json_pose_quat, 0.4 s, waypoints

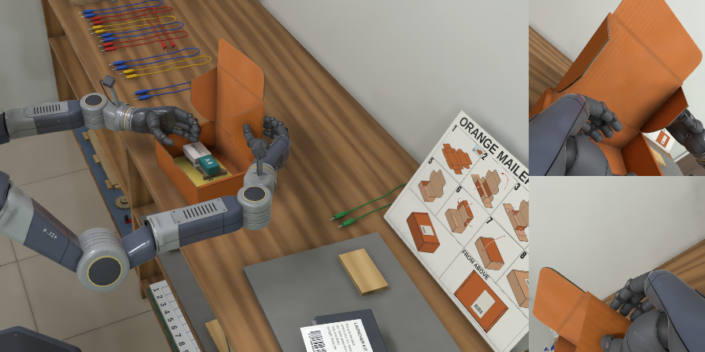R 684 -64 1012, -8 100 -1, 100 8 1, 32, tips 14 29 125, 21 75 125, 4 76 125, -12 75 122, -28 62 110. L 561 67 928, 23 -97 -5, -97 -23 -4, 52, tips 15 -13 124, 21 -80 125, 4 -80 125, -12 -81 121, -25 -84 109. Base. Camera 165 -1164 1925, 34 68 -65, 91 -41 4
{"right": {"position": [0.684, -0.064, 1.012], "rotation": [0.516, -0.481, -0.521, -0.481], "gripper": 0.032, "thumb": [0.014, 0.029, 0.125], "index": [0.021, 0.075, 0.125], "middle": [0.004, 0.076, 0.125], "ring": [-0.012, 0.075, 0.122], "little": [-0.028, 0.062, 0.110]}, "left": {"position": [0.561, 0.067, 0.928], "rotation": [0.416, 0.559, -0.462, 0.549], "gripper": 0.052, "thumb": [0.015, -0.013, 0.124], "index": [0.021, -0.080, 0.125], "middle": [0.004, -0.080, 0.125], "ring": [-0.012, -0.081, 0.121], "little": [-0.025, -0.084, 0.109]}, "base": [0.000, 0.000, 0.000]}

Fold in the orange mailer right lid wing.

{"right": {"position": [0.686, -0.063, 1.005], "rotation": [0.517, -0.482, -0.519, -0.481], "gripper": 0.014, "thumb": [0.015, 0.037, 0.124], "index": [0.021, 0.076, 0.125]}, "left": {"position": [0.558, 0.057, 0.913], "rotation": [0.454, 0.543, -0.438, 0.554], "gripper": 0.053, "middle": [0.004, -0.081, 0.125], "little": [-0.028, -0.083, 0.109]}, "base": [0.000, 0.000, -0.001]}
